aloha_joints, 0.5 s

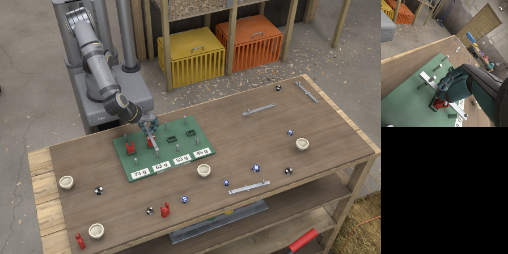R joints 33 17 35 114 33 58 -111, 404 100 84, -1 1 -100, -4 100 1, 6, tips 13 26 105, 20 45 105, 7 45 105. Torso joints 532. Base. Camera 1422 -141 1160, -65 26 -72, 38 93 -1
[0.582, 0.304, 0.619, 1.993, 0.584, 1.004, -1.936, 0.08, 0.013, 0.026, 0.105, 0.020, 0.045, 0.105, 0.007, 0.045, 0.105, 0.532, 0.000, 0.000, 0.000]

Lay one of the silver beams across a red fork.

[0.581, 0.313, 0.617, 1.997, 0.582, 0.993, -1.943, 0.00, 0.014, 0.044, 0.099, 0.018, 0.037, 0.102, 0.005, 0.038, 0.101, 0.532, 0.000, 0.000, 0.000]
